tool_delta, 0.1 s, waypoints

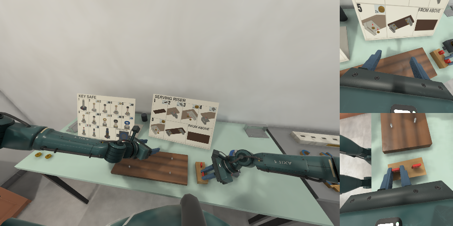R 167 575 258, -64 77 5, 6 -1 100, 19. L -97 489 364, 47 64 61, 79 -1 -61, 78. Base. Camera 1403, 0 60 80, 100 0 0

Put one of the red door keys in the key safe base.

R506500493500500500482 L500500501500500500500 B500500500
